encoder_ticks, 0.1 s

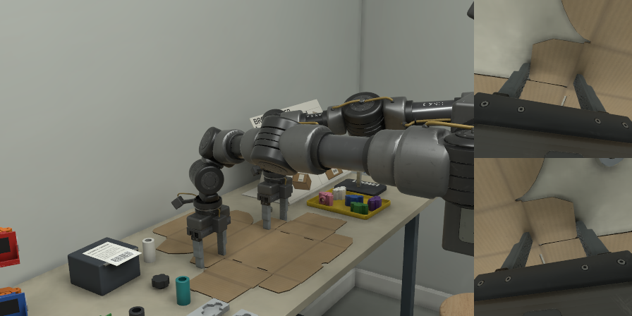R joints 88 -9 -121 21 -75 29 -54, 677 -123 14, 0 2 -100, -3 -100 -2, 73. L joints 89 -3 -124 28 -71 31 -55, 684 159 14, 0 -2 -100, -3 -100 2, 73. Torso joints 674. Base. Camera -123 1111 607, 58 -77 -27, -80 -60 -3
3045,1948,666,2283,1197,2376,1432,73,3064,2009,633,2362,1239,2396,1421,73,674,0,0,2048

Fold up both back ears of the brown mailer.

3054,1898,477,2286,1254,2514,1521,72,3064,1962,556,2327,1234,2433,1438,72,674,0,0,2048
